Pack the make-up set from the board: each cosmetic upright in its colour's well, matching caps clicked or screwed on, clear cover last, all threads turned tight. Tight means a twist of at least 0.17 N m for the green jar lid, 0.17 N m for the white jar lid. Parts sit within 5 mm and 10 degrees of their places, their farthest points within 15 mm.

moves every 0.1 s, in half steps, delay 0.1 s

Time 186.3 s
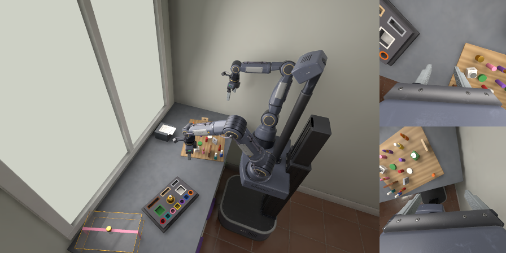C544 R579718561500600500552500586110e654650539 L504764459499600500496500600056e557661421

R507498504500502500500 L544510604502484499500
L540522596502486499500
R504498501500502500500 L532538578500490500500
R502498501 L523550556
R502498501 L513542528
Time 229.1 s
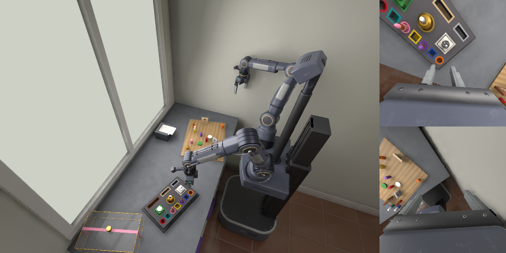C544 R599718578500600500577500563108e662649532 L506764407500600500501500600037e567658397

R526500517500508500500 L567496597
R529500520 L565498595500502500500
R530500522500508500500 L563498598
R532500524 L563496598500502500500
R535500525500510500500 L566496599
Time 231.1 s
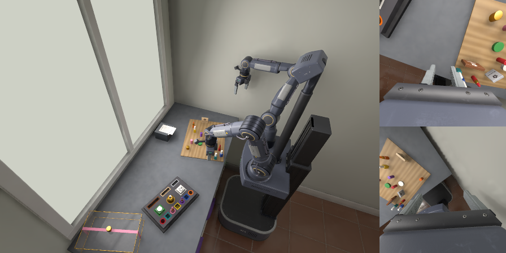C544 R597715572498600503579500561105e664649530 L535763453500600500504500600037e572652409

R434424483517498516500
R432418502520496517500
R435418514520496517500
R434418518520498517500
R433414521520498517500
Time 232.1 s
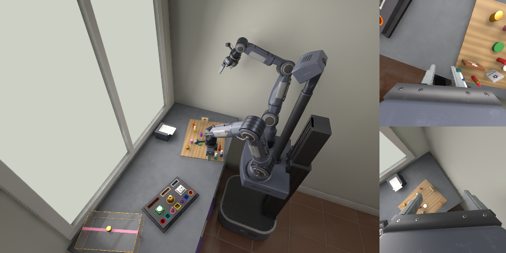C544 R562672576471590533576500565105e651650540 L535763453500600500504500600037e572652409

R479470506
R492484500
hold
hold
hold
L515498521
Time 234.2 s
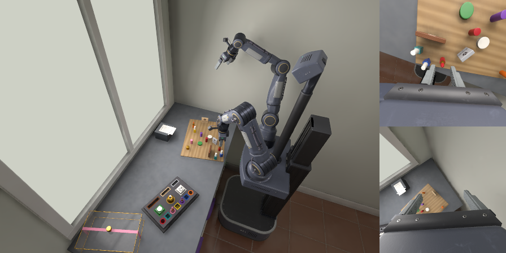C544 R557667577469588536576500565105e644650543 L558771490500600500505500600037e569656437

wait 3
L500500494
L498500492
hold
hold
L502504499
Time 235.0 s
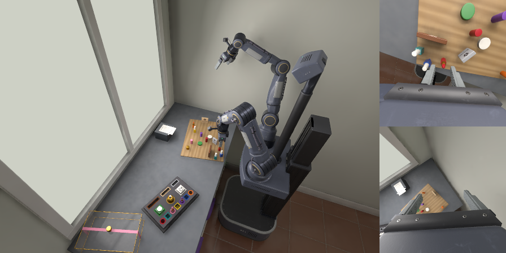C544 R557667577469588536576500565105e644650543 L558771489500600500505500600037e569656437

L504524499500502500500
L503546497
L501556498
L501554498
L501538498
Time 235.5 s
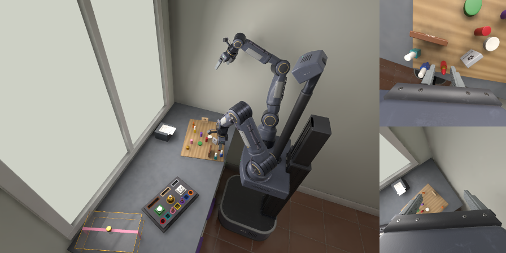C544 R557667577469588536576500565105e644650543 L558781489500600500506500600037e566659442

L501522498
hold
hold
hold
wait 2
L502500499498500501463
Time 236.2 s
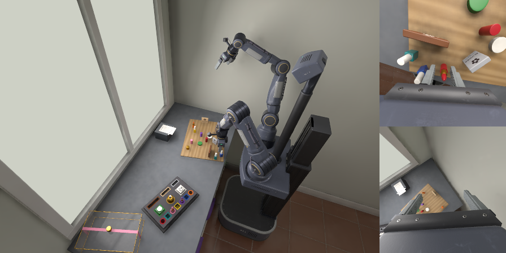C544 R557667577469588536576500565105e644650543 L558785489500600500506500600037e565661447

hold
hold
hold
hold
hold
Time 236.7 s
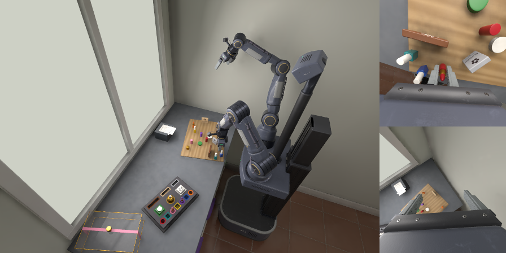C544 R557667577469588536576500565105e644650543 L558786489500600499506501600018e565662447

hold
hold
L499484498
L499456496
L494430487
L484412474
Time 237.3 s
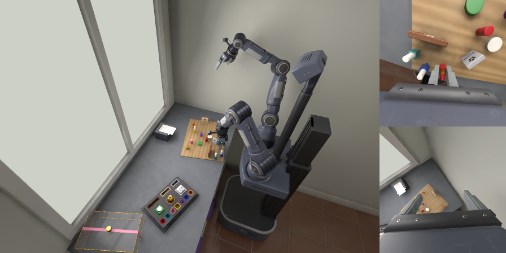C544 R557667577469588536576500565105e644650543 L558780489500600499506501600017e566660444

L469414453
L457434434
L443456417500498500500
L439476410
L438488408
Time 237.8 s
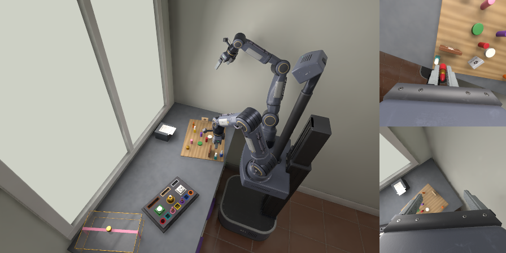C544 R557667577469588536576500565105e644650543 L547763474500600500505500600017e571652422

L436494407
L436498407500498500500
L436500407
L439500410
L439498410498498501500
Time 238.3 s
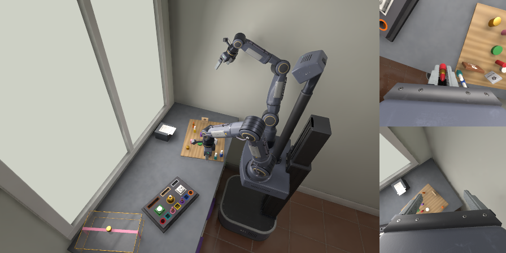C544 R557667577469588536576500565105e644650543 L530762449500600500504500600017e572652408

L436498409
L436498409
L439500410501498502500
L438498408
L438498408498498501500e476518476
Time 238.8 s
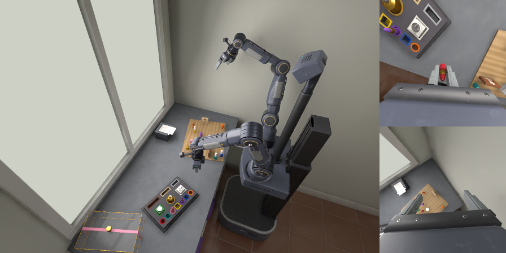C544 R557667577469588536576500565105e644650543 L513762425500600500503500600017e570655402

L436498409
L436500409
L436498409501498502500
L439498410
L439498410
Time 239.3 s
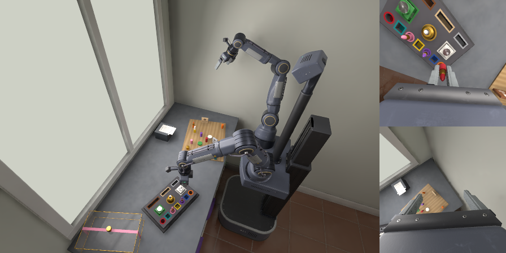C544 R557667577469588536576500565105e644650543 L496761401500600500501500600017e563660396

L439500410
L439500412498498501500
L439500410
L439502412
L437512411501498502500
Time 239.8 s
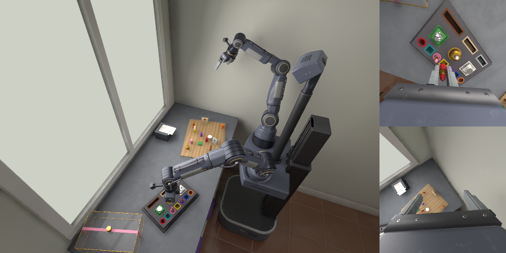C544 R557667577469588536576500565105e644650543 L479762377500600500500500600017e552671391

L439524412
L452542431
L474560462
L490558488
L499536498
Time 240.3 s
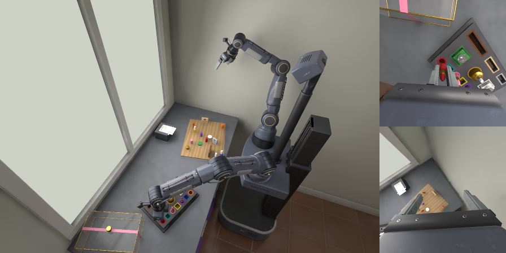C544 R557667577469588536576500565105e644650543 L467773360500600500500500600017e539691384

L502516499
hold
hold
hold
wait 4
L503496503
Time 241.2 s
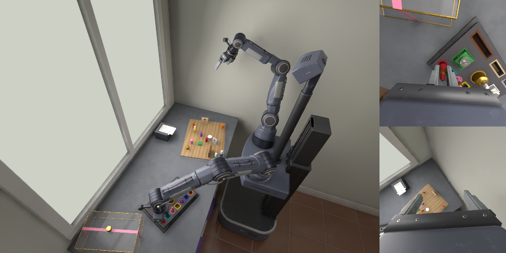C544 R557667577469588536576500565105e644650543 L467777360499600500500500600017e538694384

hold
hold
L504498501
hold
L502500499
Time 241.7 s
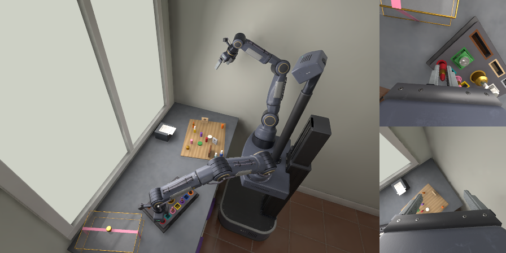C544 R557667577469588536576500565105e644650543 L467776360500600500500500600017e538693384

L503508497499500498500
L507520496
L508526498
L504526499
L502518501
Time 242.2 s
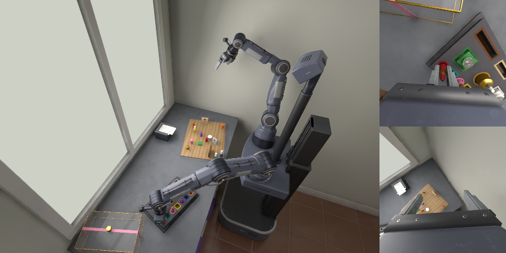C544 R557667577469588536576500565105e644650543 L468781359500600500500500600017e538695383

L502512501
L502504501
hold
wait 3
L502498501500498500520
hold
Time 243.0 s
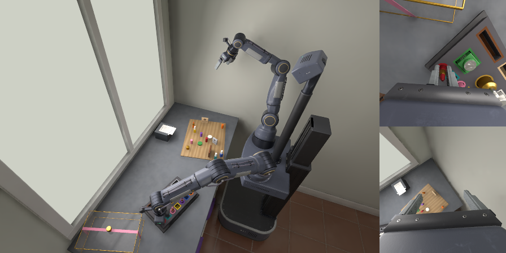C544 R557667577469588536576500565105e644650543 L468784359500600500499500600017e537696383

L502498501500500500500
hold
hold
hold
L502482499
L502454499
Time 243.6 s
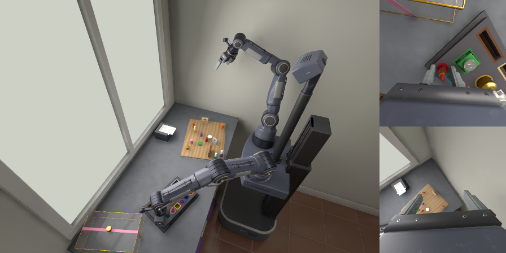C544 R557667577469588536576500565105e644650543 L468784359500600500499500600037e537696383

L507426508
L517412522
L534426542500502500500
L551450564
L562474579500504500500
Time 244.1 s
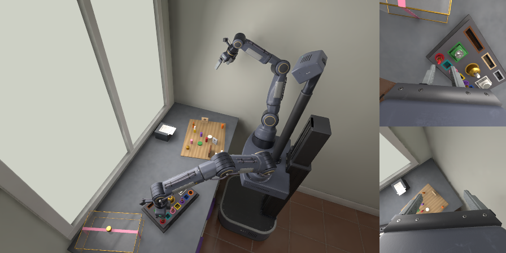C544 R557667577470588536576500565105e644650543 L471767364500600500500500600037e543684386

L566488586500504500500
L567494588500506500500
L567496590499506498500
L566498586501504498500
L566498586502504499500
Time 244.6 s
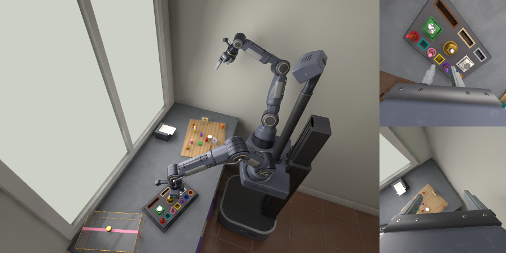C544 R557667577470588536576500565105e644650543 L488764386500600499504501600037e556666393

L567498588502506499500
L567498588500506500500
L567500588500506500500
L566498586500506500500
L567498588502506499500
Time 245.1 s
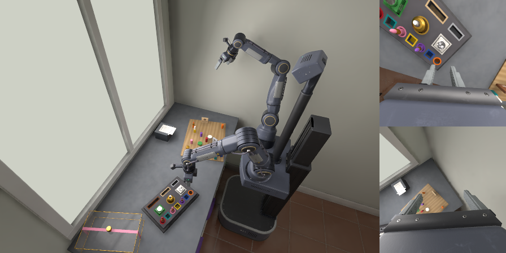C544 R557667577470588536576500565105e644650543 L505764410500600499509501600037e566658398

L567498588502504499500
L566498586500504500500
L566500586499506498500
L567500588501506498500
L566500586502506499500
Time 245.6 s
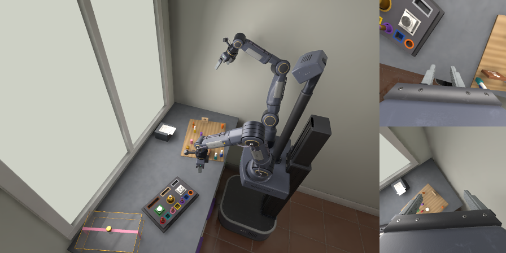C544 R557667577470588536576500565105e644650543 L522764433500600499513501599037e572654402

L566498586
L564500587500506500500
L564504587
L566510586502504499500e485504540
L559518576502504499500
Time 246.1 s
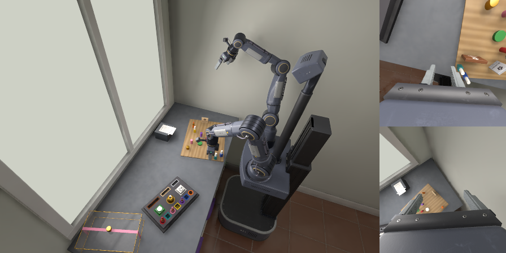C544 R557667577469588536576500565105e644650543 L539764457500600499518501598037e572652411

L548530563
L533534540
L515526516
L502514501
hold
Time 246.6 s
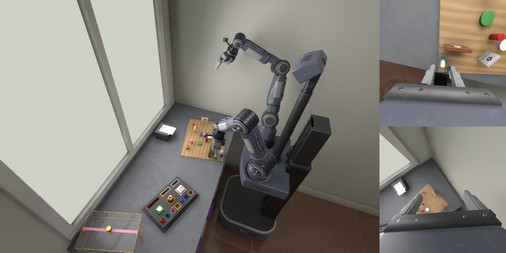C544 R557667577469588536576500565105e644650543 L550771471500600499520501598037e568654422

L501500498
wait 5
L499500498
hold
L499500498
hold
hold
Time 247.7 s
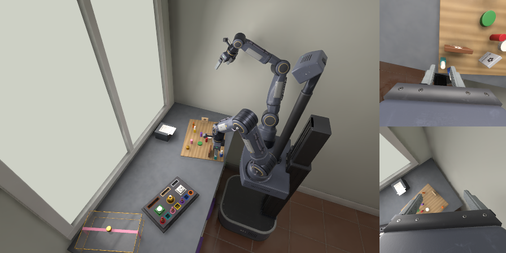C544 R557667577469588536576500565105e644650543 L549772471500600500520500598037e567654422

L501524498
L502546499
L502556499
L502552499
L501538498
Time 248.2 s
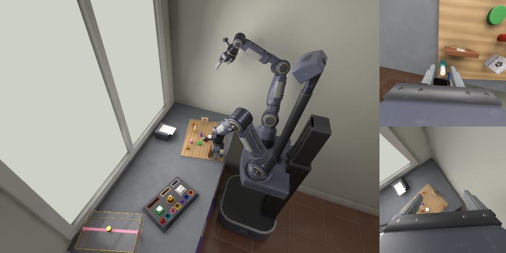C544 R557667577469588536576500565105e644650543 L549781471500600500520500598037e563657428

L502520499
L501508498
hold
hold
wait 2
L502498499500500500463
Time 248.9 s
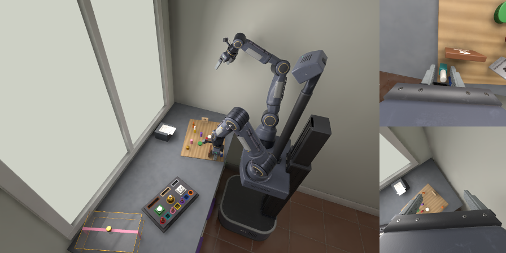C544 R557667577469588536576500565105e644650543 L549786470500600500520500598037e561660432

hold
hold
hold
hold
hold
hold
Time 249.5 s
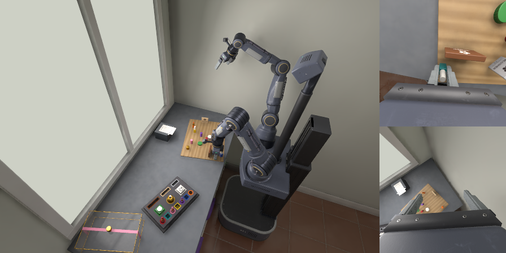C544 R557667577469588536576500565105e644650543 L549785471500600500520500598018e561660432

hold
L501486498
L499460498500498500500
L495432489500494500500
L487412477500490500500
L473410458500484500500
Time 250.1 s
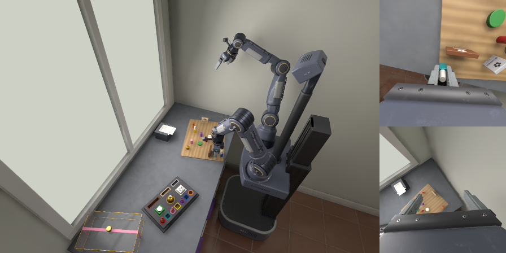C544 R557667577469588536576500565105e644650543 L548775469500600500517500599018e564656426

L458424440500478500500
L447444424500474500500
L443468417500474500500
L440484414500474500500
L439494412500474500500
